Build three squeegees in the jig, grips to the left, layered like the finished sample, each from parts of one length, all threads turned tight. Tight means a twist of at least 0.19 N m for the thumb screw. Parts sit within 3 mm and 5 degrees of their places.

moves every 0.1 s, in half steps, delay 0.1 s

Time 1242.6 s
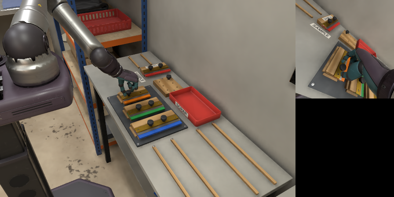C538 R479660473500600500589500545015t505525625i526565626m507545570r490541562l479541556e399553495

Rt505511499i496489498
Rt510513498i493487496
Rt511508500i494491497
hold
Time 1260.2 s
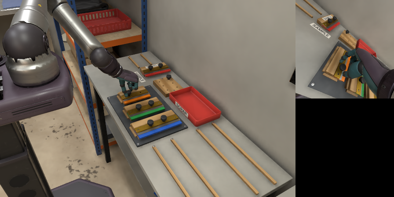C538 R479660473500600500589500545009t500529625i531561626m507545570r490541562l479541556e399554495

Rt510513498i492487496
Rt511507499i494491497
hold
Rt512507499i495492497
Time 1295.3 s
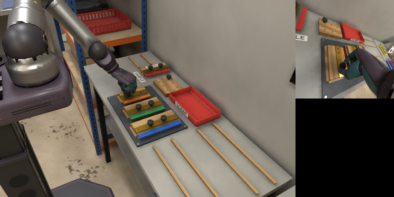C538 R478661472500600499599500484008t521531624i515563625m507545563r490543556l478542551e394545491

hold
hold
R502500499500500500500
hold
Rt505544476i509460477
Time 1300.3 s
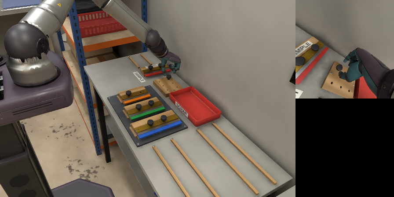C538 R529658511500600500590500543022t515521624i515573625m507544574r490540566l479539559e441547490

hold
R497506499499498498500
R496514501499496498500
R494520499
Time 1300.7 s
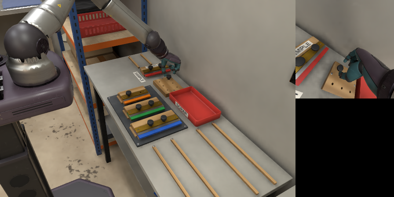C538 R529659511500600501590500543022t515521624i515573625m507544574r490540566l479539559e441548490

R496518498500498500500t500504500i500495500
R498514497
R501508497t500504500i500495500
Rt500504500i500495500
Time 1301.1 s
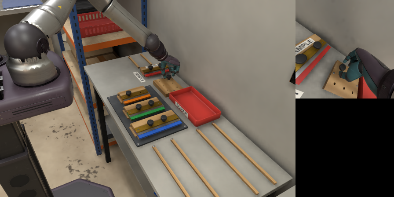C538 R528663512500600500589500545018t515524624i515569625m507544574r490540566l479539559e440551491

Ri500495500
Rt499503500i500495500
Rt499499500i500494500
Rt500503499i500496499
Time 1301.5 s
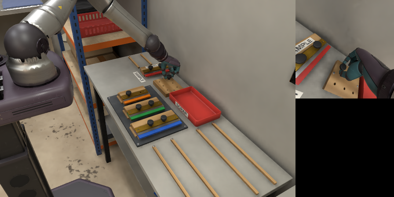C538 R528663512500600500589500545013t515526624i515565626m507544574r490540566l479539559e440552491

Rt501508498i501493497m500500498r500500498l500500498
Rt502514497i502491496m500500497r500500497l501500497
hold
Rt501512497m500500497r500500497l501501497
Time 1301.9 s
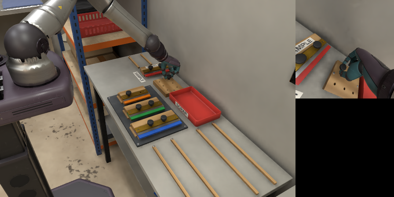C538 R528663512500600500589500545012t515527624i515563625m507544573r490540564l479539558e440552491

R498496497t501510497i501490497m500500497r500500497
R498478497m500500497l500500498
R497458495m500500497r500500497l500500498
R485438484
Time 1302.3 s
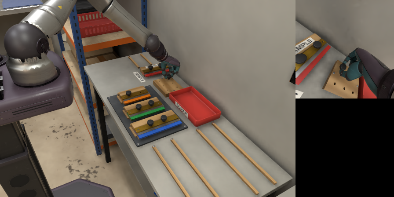C538 R528662512500600500589500545011t515528624i515563625m507544569r490540561l479540555e440551491

R468432469m500500497r500501497l500501498
R442448447
R424472430m500500497l500501498
R412492419m500500497r500501499
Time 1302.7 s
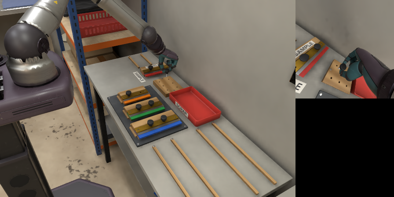C538 R524652507501600500589499545011t515528624i515563625m507544566r490541558l479540553e435541489

R412498416
R412500416
R413498418m500501499r499501499l500501499
R420500425
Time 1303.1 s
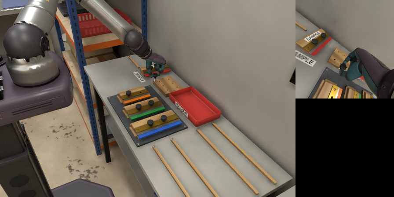C538 R508651493501600500589499545011t515528624i515563625m507544563r490541557l478541551e420542492

R431502435
R448508450
R462514463
R479512478
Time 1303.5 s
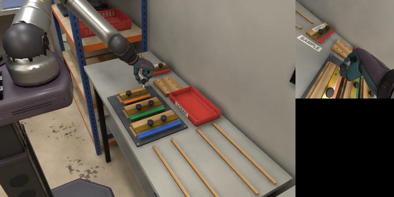C538 R495651482501600500589499545012t515528624i515563625m507545562r490542556l478542551e409545494

R491506489
hold
hold
hold
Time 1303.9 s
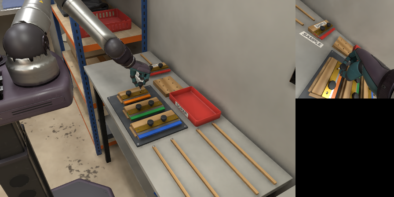C538 R493653479501600500589500545012t515528624i515563625m507545562r490542556l478542551e407547494

R499504498
R499510498e506504501
R501514497e507508503
R499512496e507510503
R499512496e501512504
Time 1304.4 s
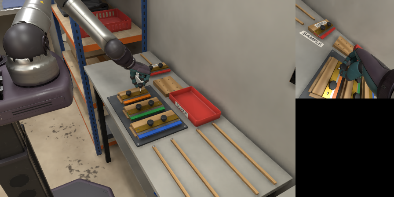C538 R493655480500600500589500545012t515528624i515563625m507545562r490542556l478542551e408548495

R499510498e498514504
R499512498
R499512498
R498514497
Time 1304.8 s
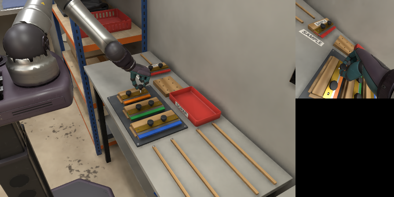C538 R493657479500600500589500545012t515528624i515563625m507545562r490542556l478542551e409550495

R499514498
R499510498
R501508497t502511498r500501500
hold
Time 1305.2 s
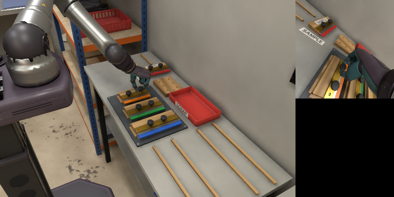C538 R493659479500600500589500545012t515528624i515563625m507545562r490542556l478542551e409553496

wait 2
Rt501511497m500500501
Rt500500499i500500499m500500502r500499501l500500501
Rt500495500i500505500r500499502l500499502
Rt496496500i504504500m500500503r500499503
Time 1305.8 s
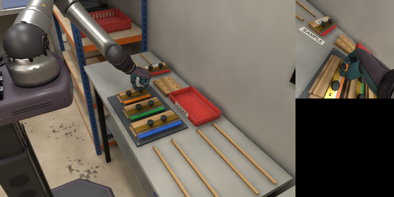C538 R493660479500600500589500545012t516527624i515563625m507545563r490543556l478542551e409554496

Rt490499500i510501500l501499502
Rt485504500i514496500m500500502r500500502l501500502
Rt486507500i513493500m500500502r500500502
Rt494508500i506492500
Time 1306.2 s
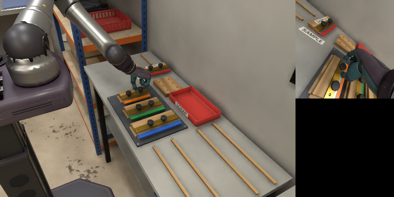C538 R493660479500600500589500545016t507525624i525566625m507545566r490542559l478541553e409554496

Rt503511500i498490499l500500501
Rt509513499i493488497r500500501
Rt511509500i493490497m500500501
Rt510507499
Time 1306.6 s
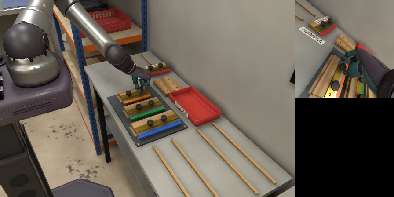C538 R493660479500600500589500545002t502534624i529557625m507545567r490542561l478541555e409554496

Rt511507499
Rt511507498i494491496
Rt511508497i493491495r500500501
Rt512509497i493491495
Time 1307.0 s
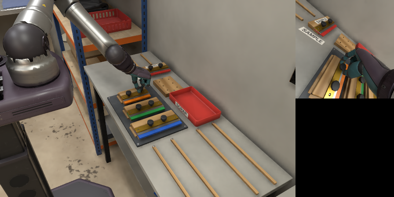C538 R493660479500600500589500545005t505532624i527559625m507545568r490542561l478541555e409554496

Rt512510497i494490496l501500501
Rt511512496i495489496
Rt510513496m500500501
Rt504500500i497501500
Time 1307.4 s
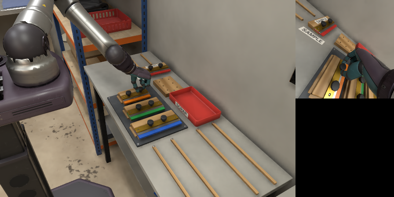C538 R493660479500600500589500545011t512528624i519562625m507545568r490542562l479541556e409554496

Rt502498500i499503500
Rt500496500i499505500
Rt499497500i502504500
Rt493499500i507501500
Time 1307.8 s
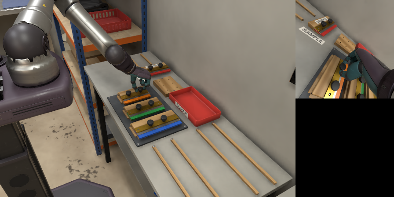C538 R493660479500600500589500545015t515525624i516565625m507545569r490542562l479541556e409554496

Rt487503500i512497500
Rt485507500i513493500
Rt490508499i509493499
Rt499509499i501491498
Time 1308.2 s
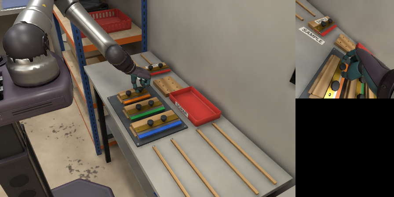C538 R493660479500600500589500545014t503526625i527564625m507545569r490542562l479541556e409554496

Rt507512499i495489497
Rt510512499i493487497
Rt510507500i494491498
Rt511506499i495491497
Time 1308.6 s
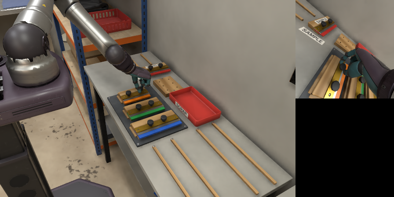C538 R493660479500600500589500545002t502534624i529557624m507545569r490542562l479541556e409554496

Ri494492496
Rt511508498i494491496
Rt512508497i494491495
Rt512510497i494490496
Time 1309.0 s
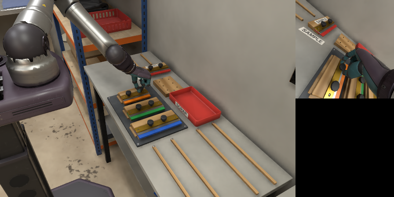C538 R493660479500600500589500545006t505531624i525560625m507545569r490542562l479541556e409554496

Rt512511497i495490496
Ri495489496
Rt509513496
Rt504499499i497502500
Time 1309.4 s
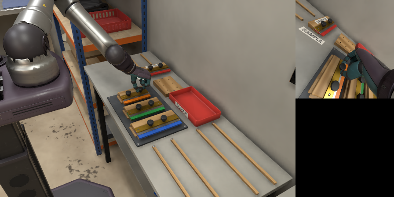C538 R493660479500600500589500545010t512528625i518562625m507545569r490542562l479541556e409554496

Rt502496499i499505500
Rt501496499i501505500
Rt496498500i505503500
Rt489501500i510499500
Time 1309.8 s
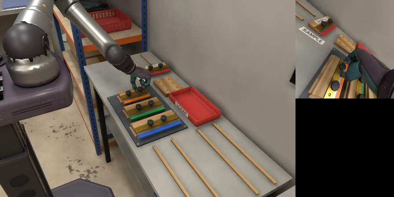C538 R493660479500600500589500545016t515524624i516566625m507545569r490542562l479541556e409554496

Rt485505500i514495500
Rt487507500i512493500
Rt496509500i505492499
Rt505511500i497490498
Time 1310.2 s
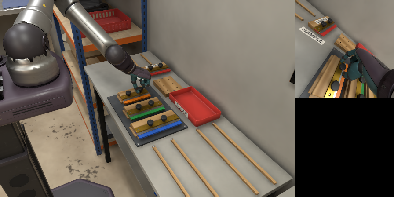C538 R493660479500600500589500545012t501527624i530563625m507545569r490542562l479541556e409554496

Rt510513499i493487497
Rt511508499i494490497
Ri494491497
Rt510506499
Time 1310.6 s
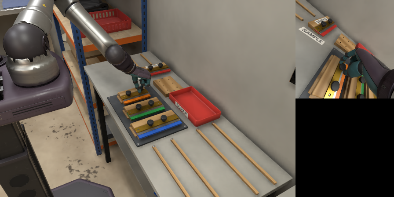C538 R493660479500600500589500545002t503534624i529557625m507545569r490542562l479541556e409554496

Rt511507498i493491496
Rt511508498i493491496
Rt512509497i493491495
Rt512510497i494490496
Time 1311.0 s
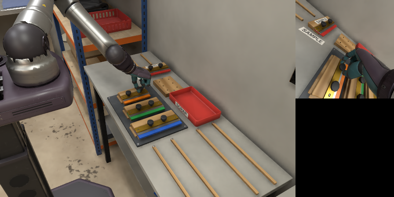C538 R493660479500600500589500545007t506531624i525560625m507545569r490542562l479541556e409554496

Rt511512496i495489496
Rt510513496i497489496
Rt504500500i497501500
Rt502497500i498504500
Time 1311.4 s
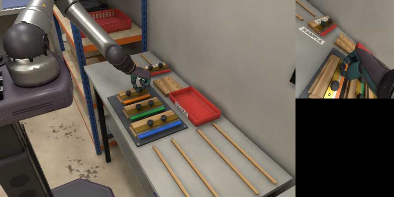C538 R493660479500600500589500545011t514528624i517562625m507545569r490542562l479541556e409554496

Rt501496500i499505500
Rt499497500i503504500
R499500498t492500500i509501500
Rt486504500i513497500
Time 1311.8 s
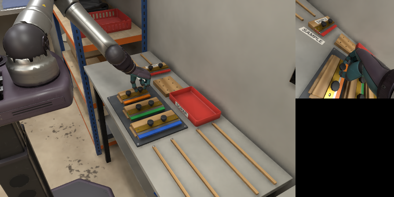C538 R493660479500600500589500545017t515524624i516567625m507545569r490542562l479541556e409554496

Rt485507500i513493500
Rt492508499i508492499
Rt501510499i500490498
Rt508512499i494488497
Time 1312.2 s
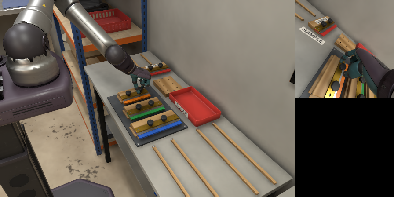C538 R493660479500600500589500545009t499529625i531561625m507545569r490542562l479541556e409554496

Rt510512498i493488496
Rt510507499i494491497
Rt510507499
Rt511506499i493492497
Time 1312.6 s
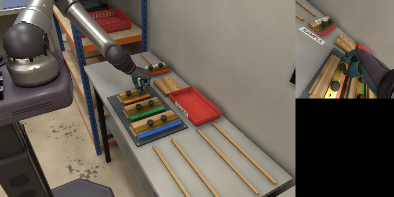C538 R493660479500600500589500545002t502534624i529557625m507545569r490542562l479541556e409554496

Rt512507498i493492496
Rt512508498i493491496
Rt512510497i494490496
Rt511511497i495489496
